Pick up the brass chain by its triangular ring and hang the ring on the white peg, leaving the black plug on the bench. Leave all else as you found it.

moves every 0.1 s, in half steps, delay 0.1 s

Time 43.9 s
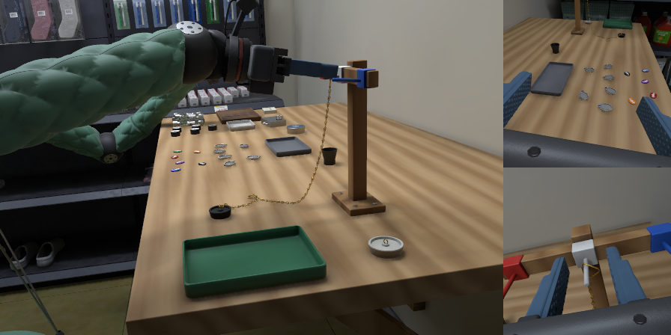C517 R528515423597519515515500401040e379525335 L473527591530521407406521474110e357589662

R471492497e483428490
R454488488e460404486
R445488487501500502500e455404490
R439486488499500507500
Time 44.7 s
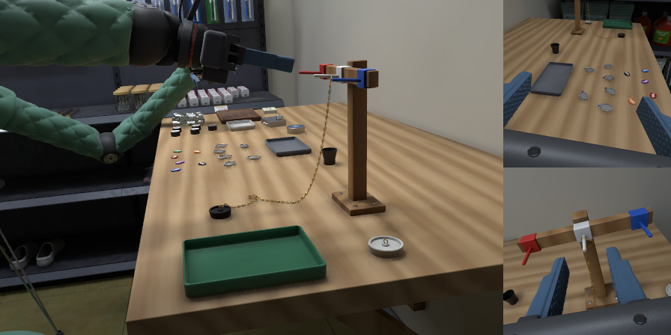C517 R511511420595528514514500401040e362487332 L473527591530521407406521474110e357589662

R465480499497500514500
R473486498498500512500
R480488497497500510500
hold
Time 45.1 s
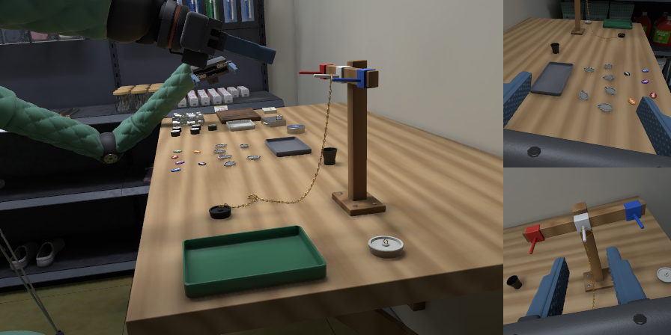C517 R504507419592537513514500401040e353469336 L473527591530521407406521474110e357589662

R494494500
hold
hold
hold
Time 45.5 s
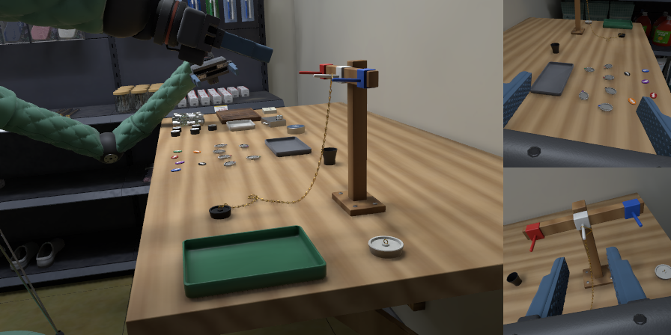C517 R504507419591538513514500401040e353468337 L473527590530521407406521474110e357589662

hold
R497496503
hold
R497496503
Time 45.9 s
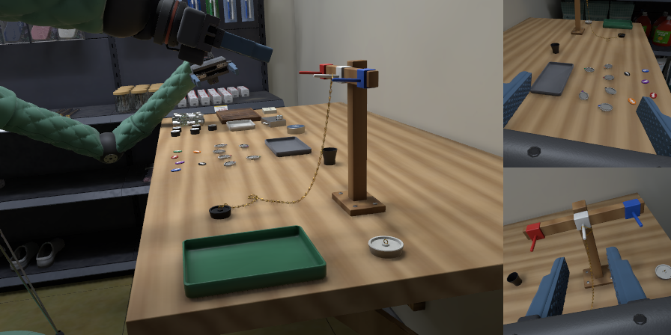C517 R504507420591538513514500401040e353468337 L473527591530521407406521474110e357589662

hold
hold
hold
hold
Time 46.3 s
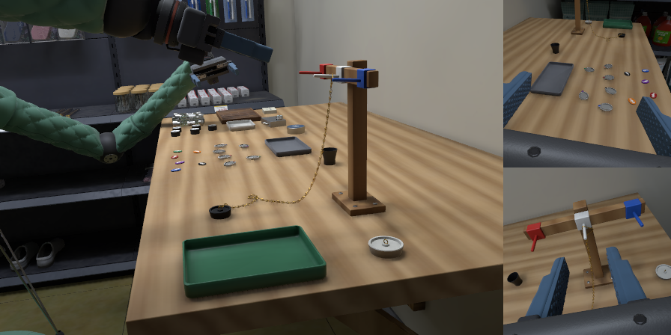C517 R504507420591538513514500401040e353468337 L473527591530521407406521474110e357589662

hold
hold
hold
hold
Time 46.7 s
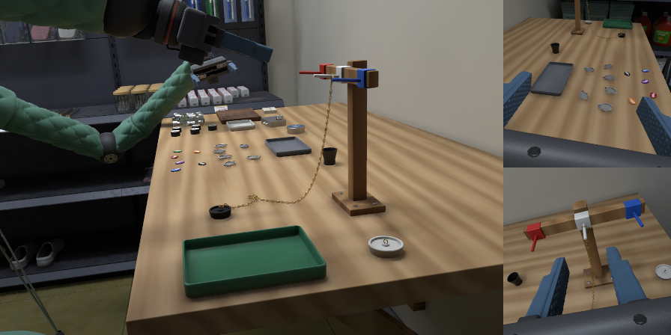C517 R504507420591538513514500401040e353468337 L473527591530521407406521474110e357589662

hold
hold
hold
hold
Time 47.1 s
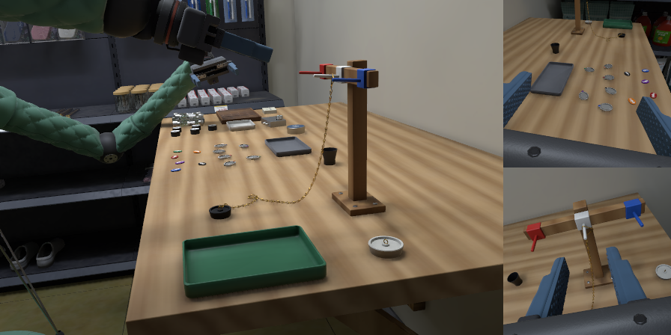C517 R504507420591538513514500401040e353468337 L473527591530521407406521474110e357589662

hold
hold
hold
hold
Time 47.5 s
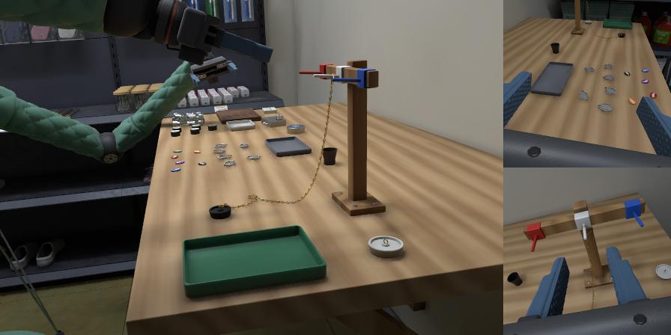C517 R504507420591538513514500401040e353468337 L473527591530521407406521474110e357589662

hold
hold
hold
hold
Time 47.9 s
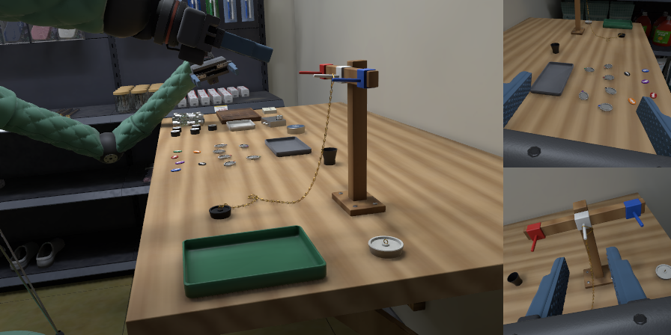C517 R504507420591538513514500401040e353468337 L473527591530521407406521474110e357589662

hold
hold
hold
hold
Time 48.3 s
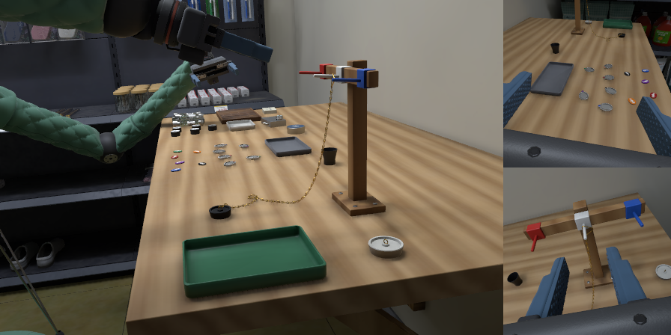C517 R504507420591538513514500401040e353468337 L473527591530521407406521474110e357589662

hold
hold
hold
hold
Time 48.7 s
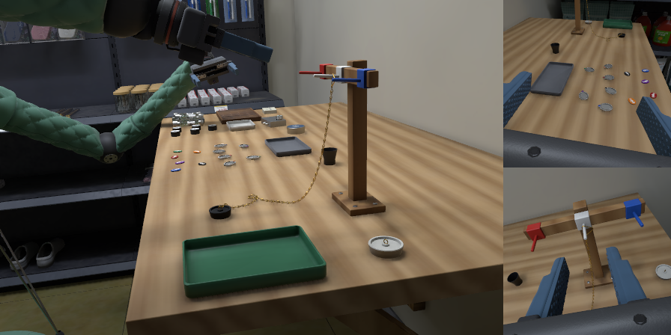C517 R504507420591538513514500401040e353468337 L473527591530521407406521474110e357589662

hold
hold
hold
hold
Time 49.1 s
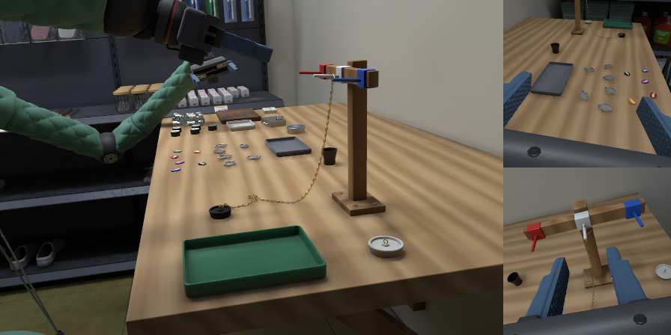C517 R504507420591538513514500401040e353468337 L473527591530521407406521474110e357589662

hold
hold
hold
hold
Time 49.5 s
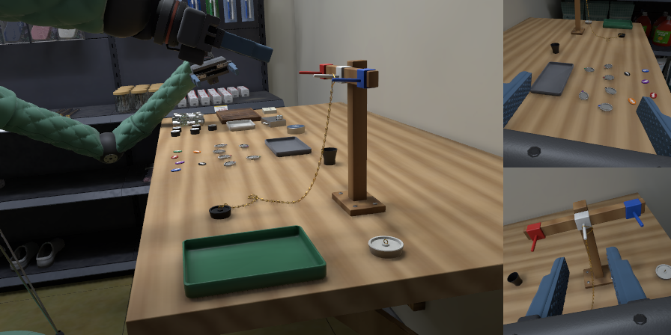C517 R504507420591538513514500401040e353468337 L473527591530521407406521474110e357589662

done
